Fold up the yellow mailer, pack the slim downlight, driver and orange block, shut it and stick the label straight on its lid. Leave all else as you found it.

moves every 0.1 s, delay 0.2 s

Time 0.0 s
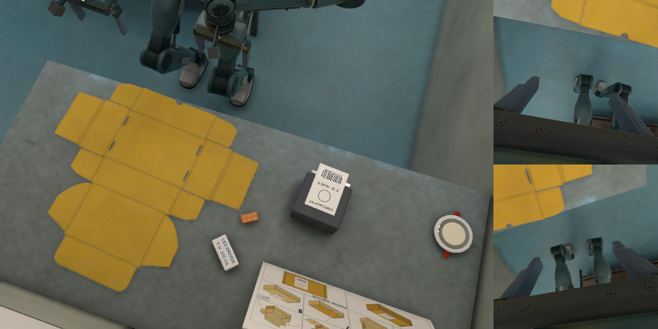C571 R406724421500600500407500537110e349680467 L482733405500600500407500537110e554689424

hold
B501502500
B504506500
B507512499
B511519498
B514524498
B516528498
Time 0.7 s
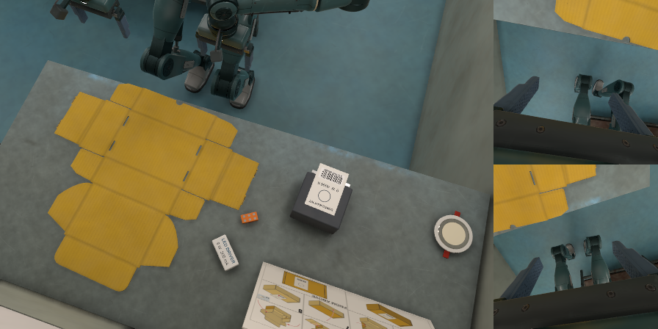C571 R408724419500600500407500537110e350680465 L484733403500600500407500537110e556689421

B518532498
B519534498
B520535498
B520535497
B520534497
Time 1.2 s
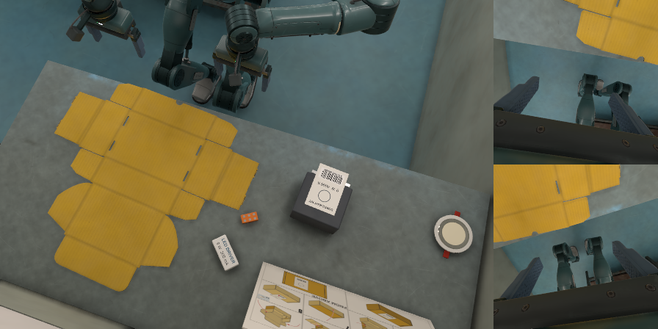C571 R418724405500600500408500538110e361680452 L494733389500600500408500538110e567689406

B519532498
B516528498
B513524498
B511519499
B508513499
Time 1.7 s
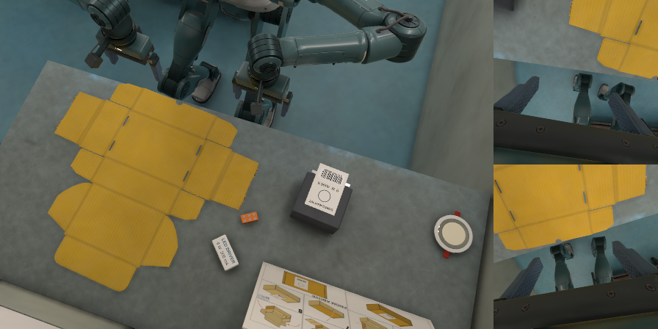C571 R431724388500600500408500539110e373680437 L507733371500600500408500539110e578689389

B504506499
hold
hold
hold
hold
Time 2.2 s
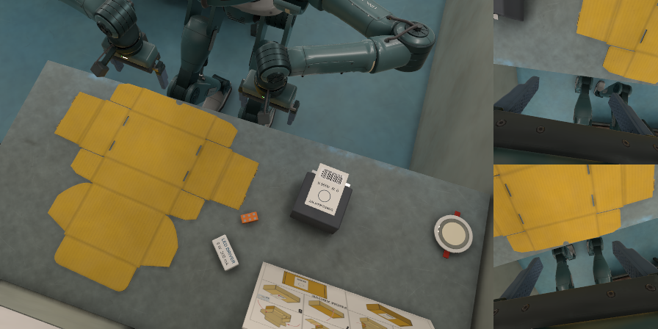C571 R434724384500600500408500539110e377680431 L510733367500600500408500539110e582689383

R487516506500500499460 L484516498501500502460
R473533512499500498460 L468532496501500503460
R466541514499500497460 L461539495501500503460
R468539514499499497460 L461537495501499504460
R469539514499499497460 L462537495501499504460
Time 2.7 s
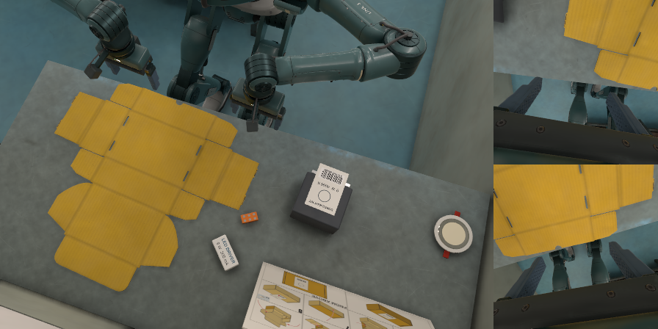C571 R426733388502600499408502539096e372685436 L501742366498600502408497539097e578690380

R468539514499500497468 L465535496501500504467e473509485
R467539514499500497500e480518533 L477523498
R470536513499500498500e484517530
R482522508499500499500e490510520
R494508503
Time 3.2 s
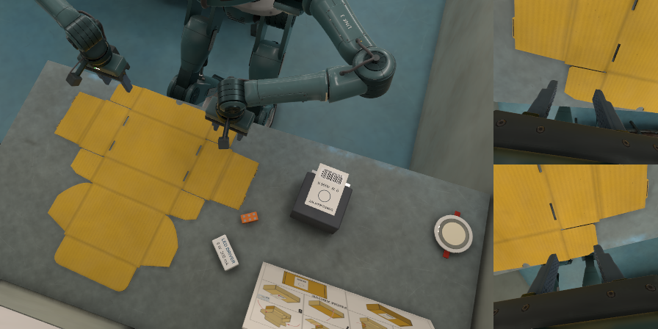C571 R409754395507600497408508538051e358697452 L485758364492600504408492539052e564695371

hold
hold
R498517500 L500516500
R496533500 L500532501
R497532500 L500531501
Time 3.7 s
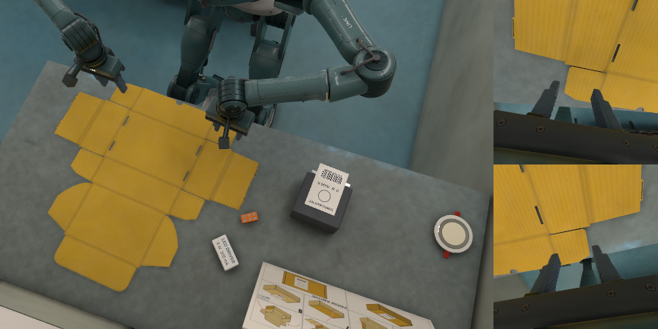C571 R406758397508600497408509538050e355700457 L485758364492600503408491539050e564695371

R499520500 L499518500
R500510500 L500508501
R500506500
hold
hold
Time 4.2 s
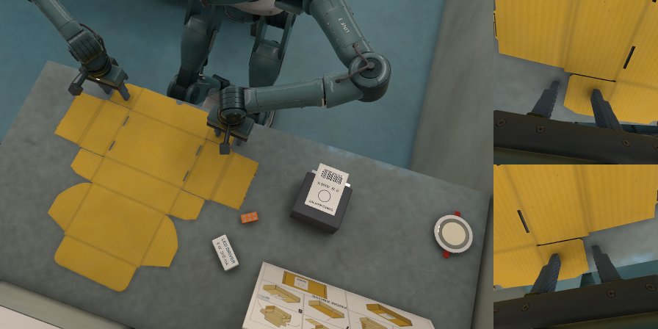C571 R405769397507600496408508538050e355705457 L485768364492600503408492539050e563699370

R505504498 L494504503
R510503497 L489503504
R510501496 L489501505
R507500497 L494500503
R504497498498500496500 L497497501501500503500
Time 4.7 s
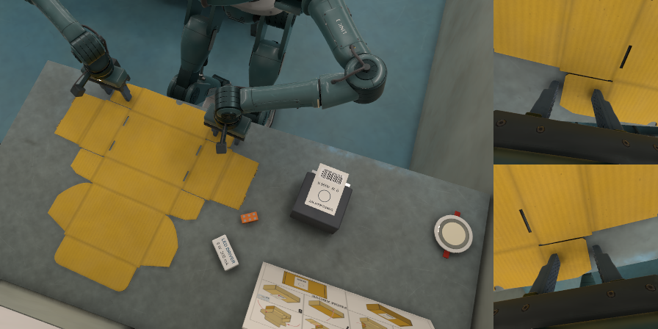C571 R407769396506600497408507538052e356705455 L483768365494600503408493538052e561699369

R503493499498500494500 L498493501502500505500
R502489500497500493500 L498489501503500508500
R503487499496500491500 L497487502504500509500
R505484498495500489500 L496485502504500511500
R507482497494500487500 L493482503505500513500
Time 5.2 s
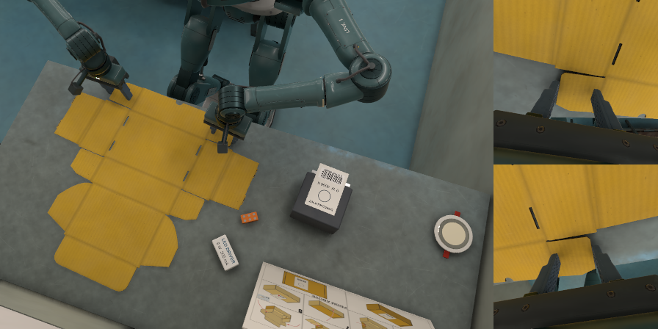C571 R408766396514599494409515538051e355705457 L482765365486599506409485538051e563699370

R510481496494499486500 L490480504506500514500
R514481495494499486500 L486480506506500514500
R520481492495500487500 L480482508506500514500
R526484490495500487487 L475484511505501513487
R531490488495499487500e503502491 L470491513505501512500
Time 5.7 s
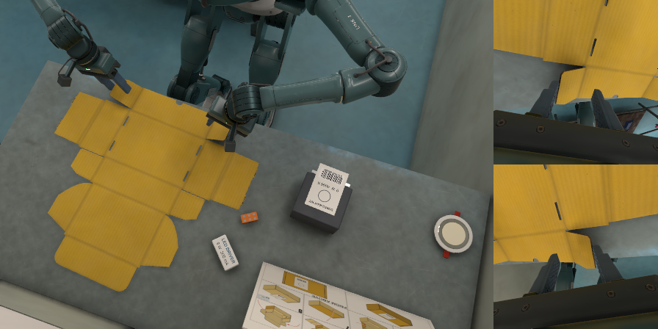C571 R411756394534593485415538536052e353705465 L479755367465593514414463535053e571700374

R532499487496499488480 L468499513505501511485e488504494
R531510488497499490500 L471510512505500509500
R527521489498500492500 L475518510504500507500
R523525490497500493500 L478518508503500507500
R518519493497500494500 L483518508502500506500
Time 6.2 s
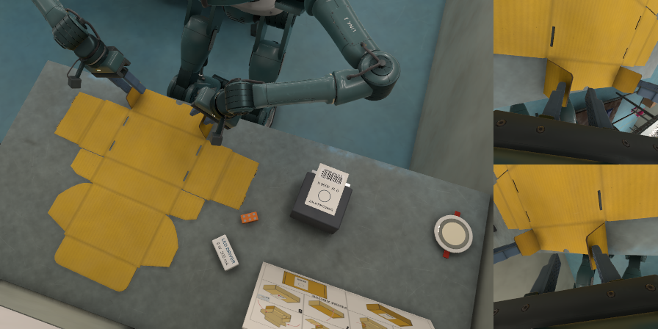C571 R425752389550584480422554533049e354706461 L465752373450584521423446532033e567701372

R513520495498500496500 L487521506501500504500
R509520496499500497500 L490521504501500503500
R505516497 L495516502
R502507499500500500519 L498507501500500500518
R497484500501500503500 L502484498499500497500
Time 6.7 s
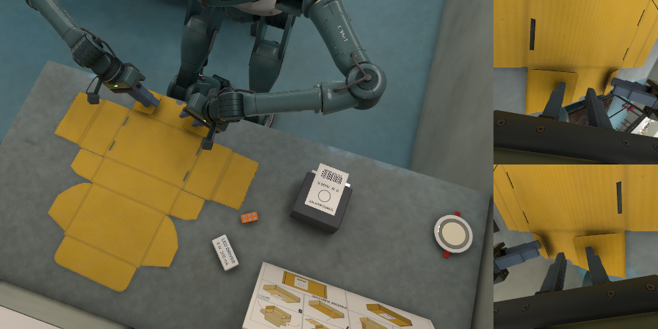C571 R433762386556579477427561530031e356714457 L457761376443579524427439531032e563708370

R491463501503500506500 L507464494498500493500
R480456500504500510500e500469495 L515456485495500490500e500469500
R469463497506500514500 L520462475494500486500
R459474490507500516500 L521474463494500484500
R454484482506500515500 L519484455494500484500
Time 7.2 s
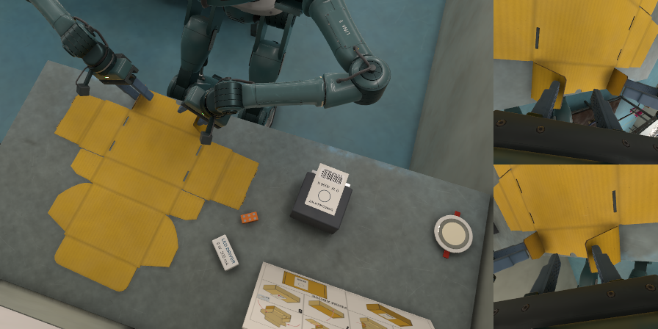C571 R429752385550584480422554533050e356707456 L460751373450584520422446533050e562701370

R455495473506500514500 L513495449494500486500
R458504467505500512500 L507504446495500488500
R459509464504500511500 L503509445495500489500
R460511463504500511500 L502511445495500489500e465498493
R465518464503500510500 L499518449495500491500e464501494
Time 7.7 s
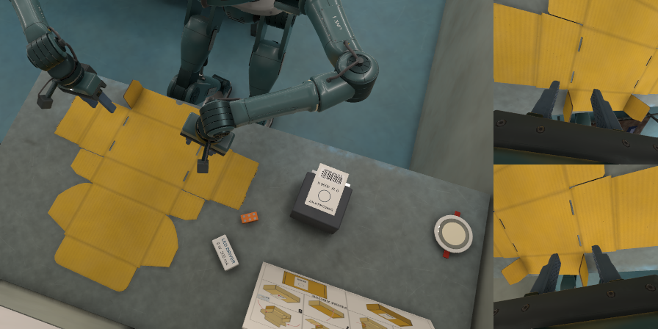C571 R403745372524597491411526537050e360698447 L469744345476597510411474537050e553693368

R471527464503500508500 L496527454496500493500
R477536466502500506500 L493537460497500494500
R483542470501500504500 L491542467497500495500
R490542479500500503500 L493541478
R496536489 L495535489
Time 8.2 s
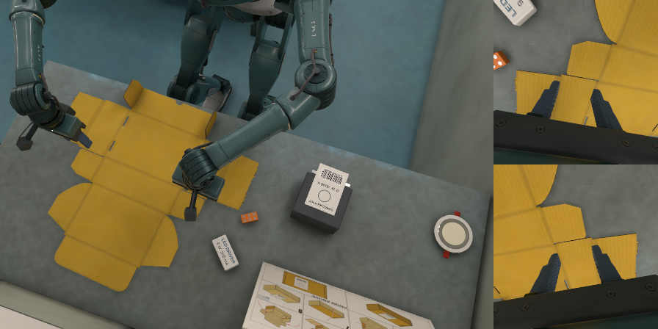C571 R387758354510599497408510538050e372701431 L467757321490599505408489538050e534697364

R500522495 L498522496499500500500
L499508499
R500504499
hold
R501504498 L499504500
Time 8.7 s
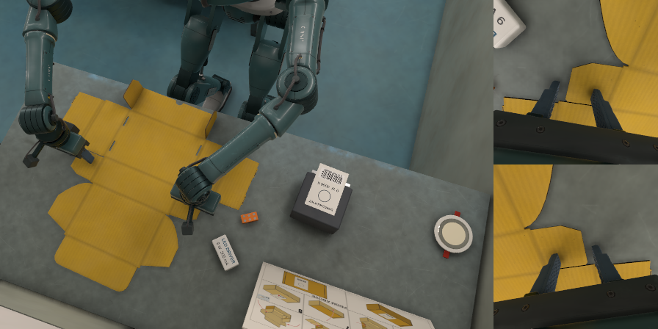C571 R385769350508600497408508539050e379707426 L465768317492600503408491538050e525704364

R504503495 L493503501
R508503492 L488503503
R508502493 L488502503
R505501496 L493500502
R503498498499499497500 L497497501501500503500
R502494498498500495500 L498493501502500505500
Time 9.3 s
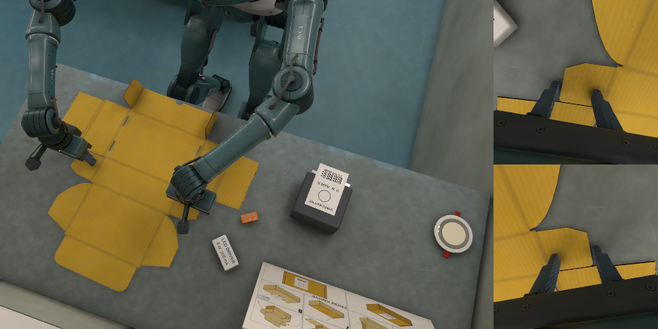C571 R387769348507600497408508539051e381707424 L462768317493600503408492538051e522704365

R502490499496500493500 L498490501503500507500
R503487499496500491500 L497488502503500508500
R505484498495499489500 L495486502504500511500
R507482497494499488500 L493483503505500513500
R511481496494500487500 L490482505506501514500
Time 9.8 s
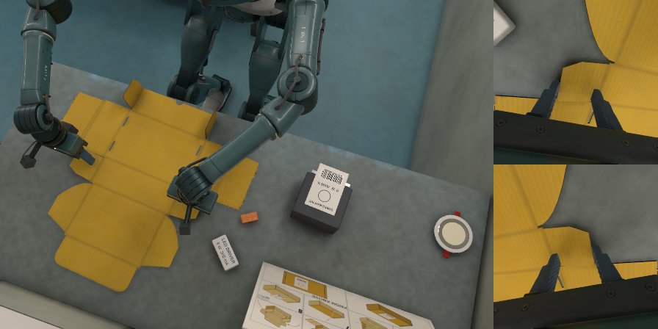C571 R387765347516598494409517538051e379707426 L461765318484599506409483538051e526704364

R515481494495500486500 L486481507506501513500
R520483492495499486500 L480482509506500513500
R526486490495499487488 L474485511506500512488
R531491488495500488500 L470492513505501511500
R533499487496500489481 L468500514505501510482
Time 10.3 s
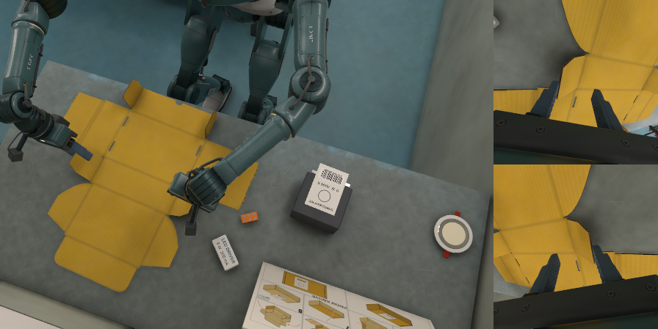C571 R391756346535592485415538536052e375706429 L458755319465593514414462536052e531703364

R530511488498499491500 L470512513505500509500
R525518490498499492500 L474519511504500507500
R521518491497500494500 L479519509503500507500
R517519493498501495500 L483518508502500506500
R514522494499500496500 L487522506
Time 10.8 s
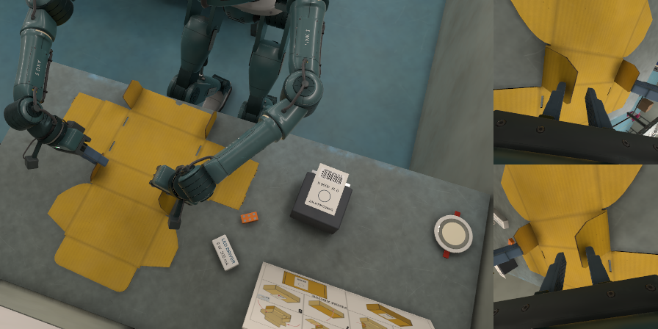C571 R405753340551584479423555532032e378711426 L444752325450584521423445532032e527708364

R509521496499500497500 L491522503501500502500
R505516498 L495516502
R502507499500500500518 L498507501500500500518
R498485502501500503500e496486500 L502486500499500497500e502486498
R493466506503500506500 L508466499498500494500
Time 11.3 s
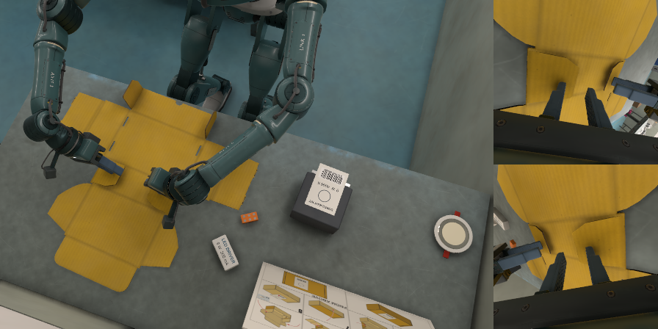C571 R412763337557579476427562530032e382717425 L437762328443579524427439530032e523714365

R487460515504500510500 L519459501496500490500
R485467523505500514500 L527466505494500487500
R480476530507500516500 L536476507493500485500
R477482536507500516500 L542482508494500484500
R472491539506500514500 L547491507495500485500
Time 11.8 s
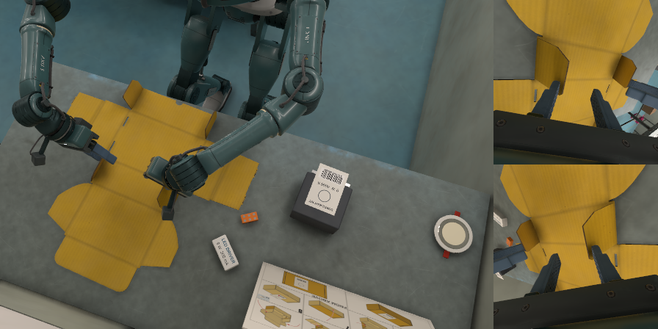C571 R408750343545587481419549534050e376706428 L444749329455587519419451534050e528702364

R467499540506500512500 L551499505495500487500
R464506539506500511500 L553506503496500489500
R464512538505500510500 L553511501496500490500
R464519535504500508500 L549519499497500492500e532500507
R466526530503499507500 L545526498498500493500
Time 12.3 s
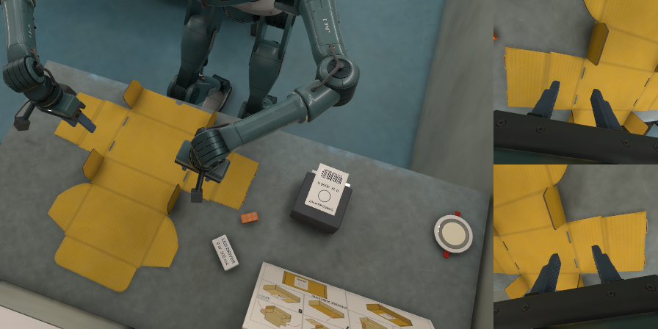C571 R392746363521597491410523538050e364698441 L470745332479597509410477537050e546694366

R470535524503499506500 L539534496498500494500
R475540519502500505500e492510515 L532540495498501495500
R484539512 L520539497499501497500
R492533506 L509533499
R497519502 L503520499
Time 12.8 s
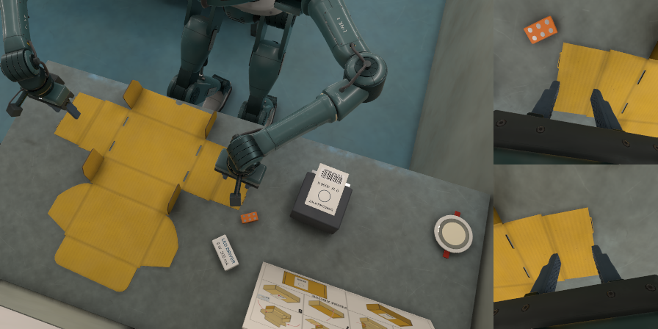C571 R375761378509600496408509538050e357702454 L492760331491600503408490538050e560698369

R499506500
hold
hold
R505504498501500500500 L495504502500500499500
R511503497501500501500 L491503505
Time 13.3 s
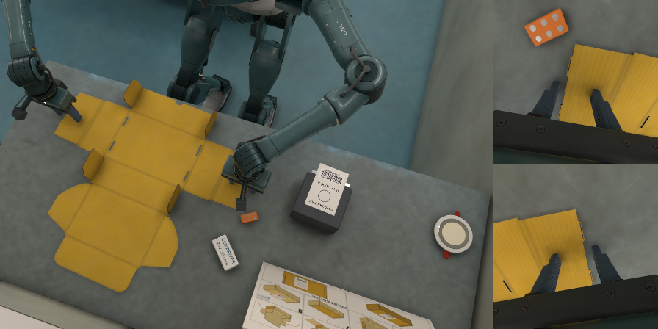C571 R373769380508600496408509538049e356705455 L495768330492600503408491539049e561701369

R511502497 L490502505500500500500
R508500498500500499500 L493500504
R504497498 L495497502
R503492499 L497492501
R503486498 L497487501
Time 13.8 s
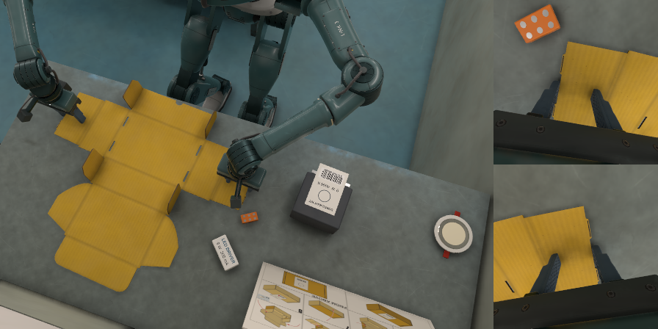C571 R376769379505600498408506538050e357705453 L492768332494600502408494539050e559701369

R505484498 L496484502
R507482497 L493482502
R510480496 L490480503
R513479494 L487479505
R516481493 L483480507
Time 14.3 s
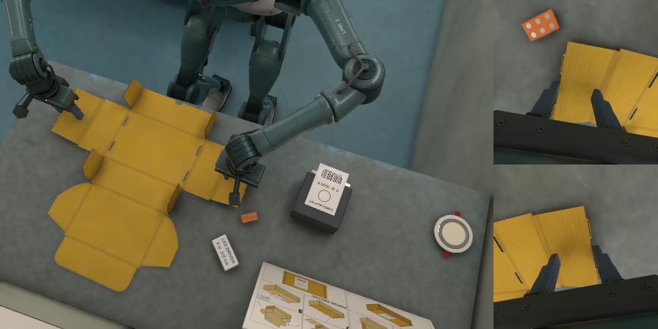C571 R377762379506600498408506539051e357703453 L491761332494600502408494538051e559699369

R520483492 L479482509
R523484491 L477484509e486490497
R524486490 L477486509e484489497
R526489489 L475490511
R528495488 L472496512
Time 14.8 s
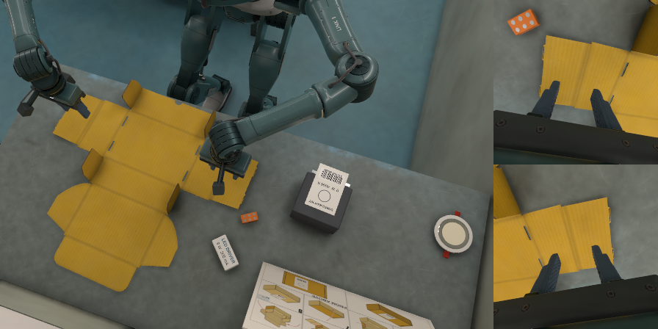C571 R385754376506600498408507538050e360699448 L483753335494600502408493539050e554694368

R529501488 L470501512
R528508488 L471507512
R523510490e511501485 L476509510
R504502498e502496498 L496502501
R484492506 L517493493
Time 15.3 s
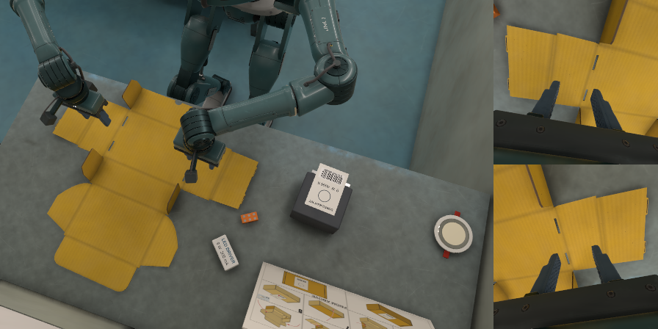C571 R401753369507600498408507538050e366698439 L467752342494600503408493539050e543693365

R472490512 L528490489
R472492514500501500500 L529491489500499500500
R486487514501507498500 L520487499501492499500
R503480514503514496500 L508482511501485499500
R510483511504518495500 L499486517500482499500
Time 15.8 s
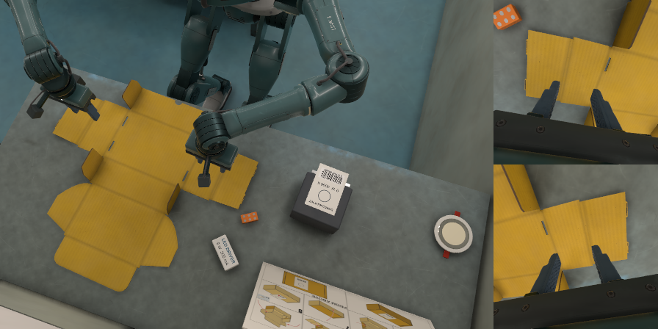C571 R392750373507600497409507540050e363697444 L477749338494600502407493536050e549692367

R509493507504519495500 L495494518501481498500
R509498505503519495500 L493498518501481498500e497492501
R512499505503518495540 L492499519501481498540e496491501
R513499506503518495500 L492499521501481499540
R513499506503518495500 L492500520501481499540
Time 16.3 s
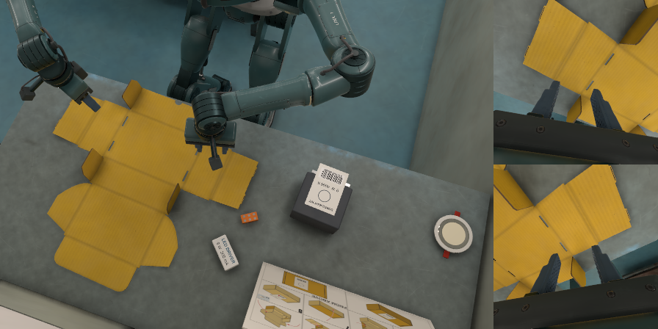C571 R397744378515599499428512569050e361695447 L476744348496600501400496503050e551688368

R513499506503518495500 L491500520501481499535
R513499506503519494500 L489501520501481499500
R513500506503519494500 L489502518501481499500
R512501506503518495500 L489503517501481498500
R511501506503518495500 L489505516501481498500
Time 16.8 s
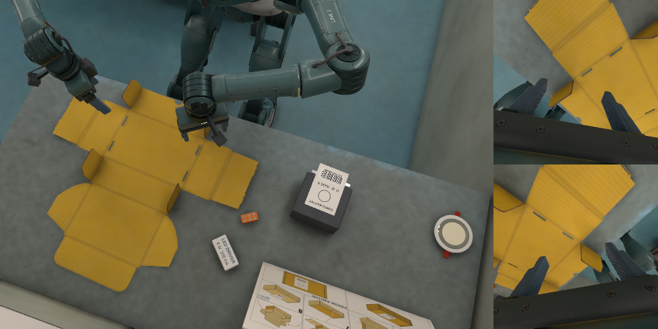C571 R404743381525597498457513590090e359696450 L471744358498600502405498468091e547685368

R510502506503518495500e496500508 L488506517501481499500
R511503508503518495500e496499509 L487506517501481499500
R512504510504518495500e496500510 L487505517501481499500e484494500
R511505511504518494500 L487505516500481499500
R510506511503519495500 L487505516500481499500
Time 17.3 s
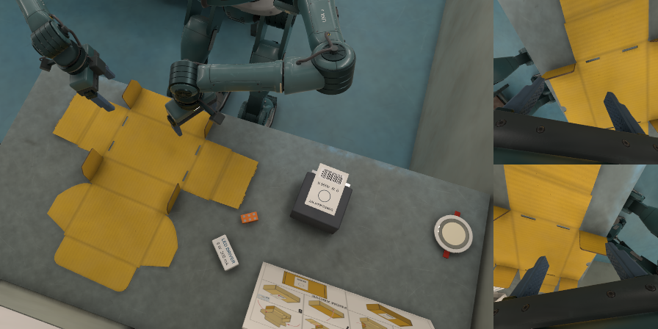C571 R409744385531595494487510599090e357696454 L465746367500600503420501440094e540684367

R510507511503519495500 L487507517501481498500
R509507511503518495500 L487506517501481498500
R508507512503518495500 L487506517501481499500
R508507511503517495500 L488505516501483499500
R505504507502511497500 L493503510501489499500
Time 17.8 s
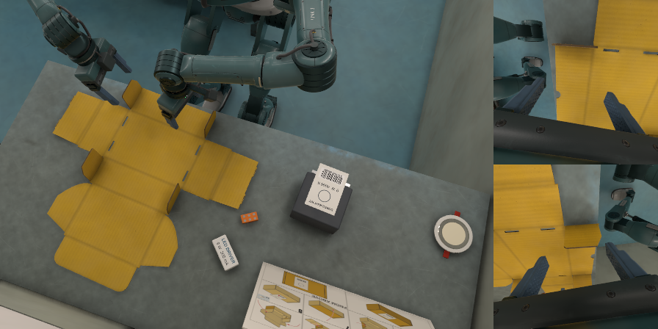C571 R415747391537592488523504597090e354698460 L458749376502600504447504415094e531682367

L497501503500496500500
hold
hold
R495495493498492501460 L507496491500508501460
R490491487497485503500 L514493482499516502460
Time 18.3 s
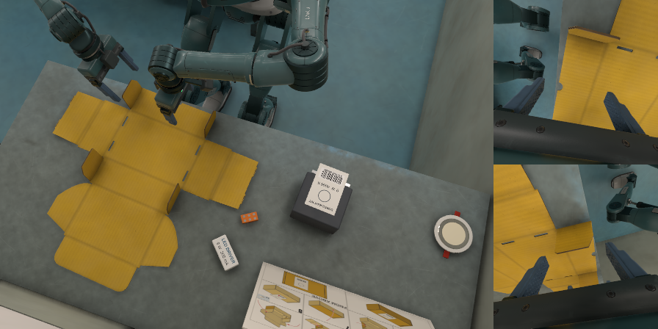C571 R417749394539591484539500592090e353699464 L455751380502600505462505408094e527682367

R488490484496483504500 L517492478499518503460
R488490485496483505500 L516493479499518503500
R486491486496482505500 L515493480499518502500
R484492487496482504500e504494491 L515492480498519502500
R483495489496483504500 L516492479498519502500
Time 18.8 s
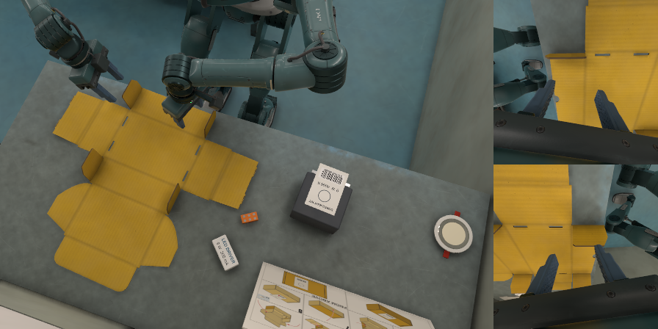C571 R412745387537592489512507599053e355698459 L462747371499600503437502422059e536683367

R484498492496483505500 L516492479499518502500
R484500494496483505500 L515494480499518502500e516502502
R483501495495483504500 L514496481499518502500e516500503
R481501496495483504500 L514497479499518502500
R481502496496483505500 L515499477499518502500
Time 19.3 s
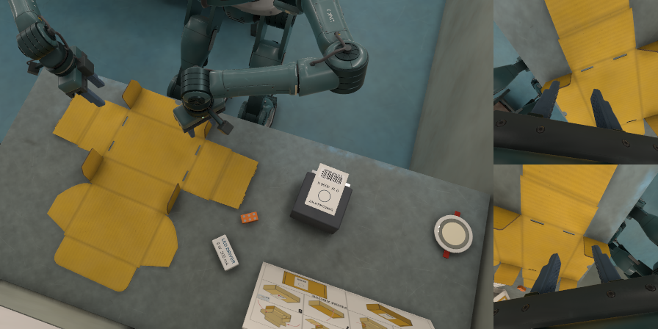C571 R403743382532594493479514597050e357696455 L470743360495600502415497448050e546685368

R481503496496483505500 L516501477499518502500
R481504496496483505500 L515502478499518503500
R480504497496483504500 L514503479498519503500
R481505498496482504500 L514505479498519502500
R480508499496483505500 L516506479499518502500
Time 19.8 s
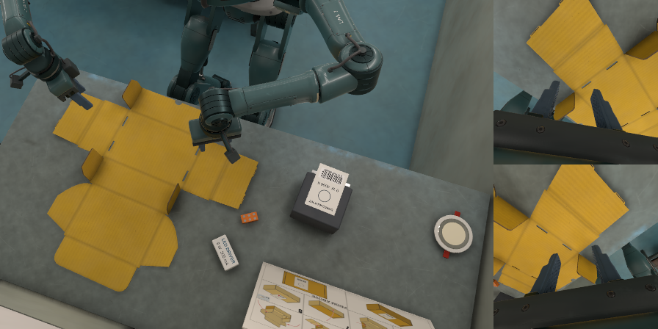C571 R392744380526596495448518584050e357697454 L478743348491600503402492480050e554687369

R480510500496483505500 L517508480499518502500
R480510500496483505500 L518511481499518502500
R480510500496483504500 L518513482499518502500
R481511501496483504500 L518514483499518502500
R484514501496483504500 L517517485498518502500
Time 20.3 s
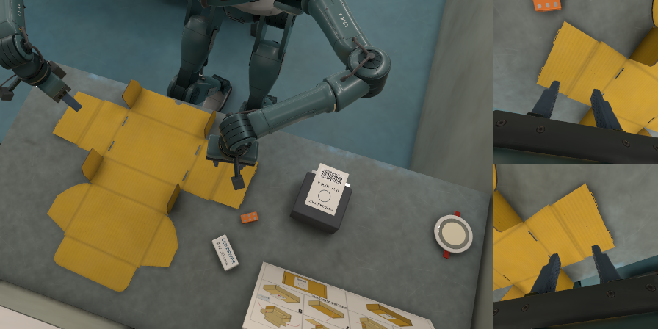C571 R381749380520598495423518561050e356699455 L487748337488599504402487514050e560692370

R486526501497487504500e498507504 L514527489499513502500
R489537500498492503500e498510502 L510537493499508501500
R492536500499495502500 L506536497499504500500
R496527499499496501500 L502527499
R501514498 L498514501500500500500
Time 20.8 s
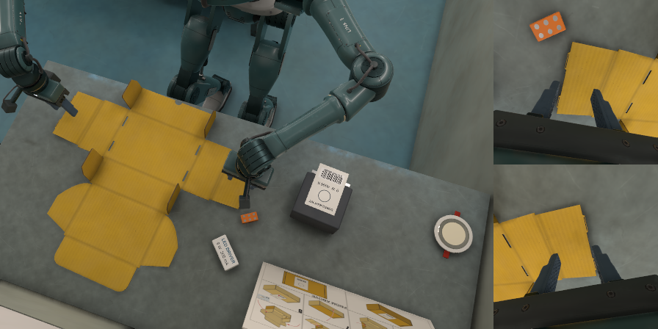C571 R374762380515599494410516540050e355703457 L494762331486599506408485537050e563699370

R506505497 L494505503
R508500497 L492500503
R507500497 L492499503
R504500498 L495500502
hold
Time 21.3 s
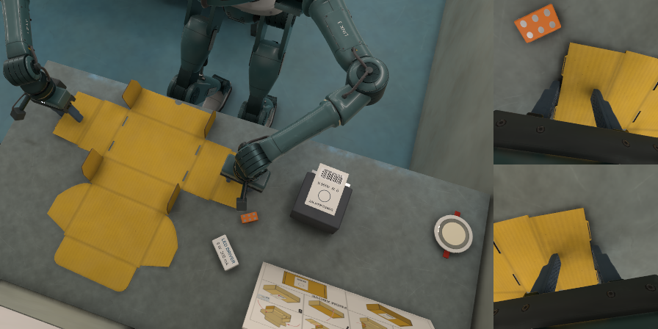C571 R375768379515599494409516537050e356706456 L492767332486599506409485537050e562702370

hold
R503496499498500497500 L497495502501500504500
R504492498497500494500 L496490502502500507500e505496502
R505488498496500491500 L495487502504501509500
R506486498496499488500 L494485502505501511500
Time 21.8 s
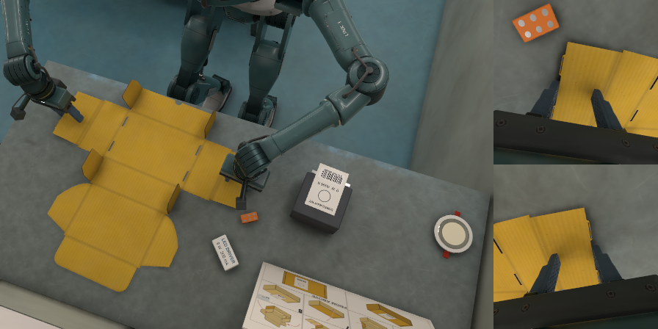C571 R376767379516598493409517538051e356706456 L492766332484598506409482537052e562702370

R508484497495499488500 L493484503505500512500
R510483496495500488500 L490483504505500512500
R513482495495500489500 L488483505504500511500
R513482495496500490500 L487482505504500510500
R515482494497500492500 L484482507503500508500
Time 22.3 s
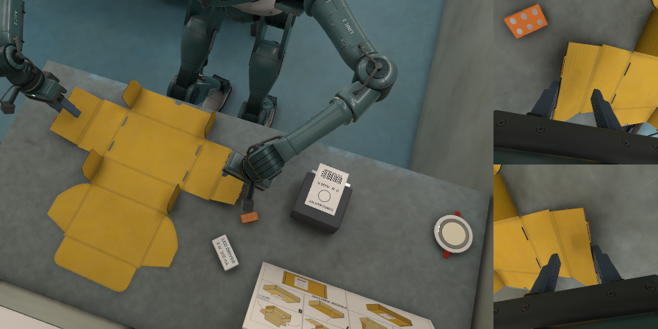C571 R378760378532594487413535536051e354707459 L490759333468594513413465535051e566702372

R518484493498500494500 L481484508502500505500
R522487491500499498500 L478487509
R525491490501499502500e505490485 L476491510499500498500
R527496489502500505500e507490482 L474496511498500495500
R528501489502500506500 L472501512498500494500
